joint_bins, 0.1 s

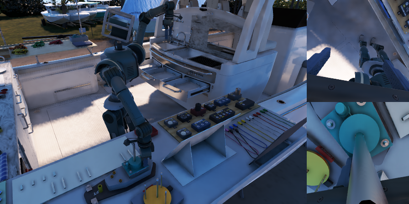R joints -55 131 -8 67 -24 49 119, 426 -593 92, 0 0 -100, -50 86 0, 18. L joints -1 141 36 93 -32 109 -148, 312 276 536, 0 0 -100, 0 -100 0, 110. Torso joints 508. Base. Camera 689 -1257 865, -27 82 -51, 95 31 0

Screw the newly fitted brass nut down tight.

128 126 131 128 123 129 109 65 128 128 128 128 128 128 128 255 128 128 128 128
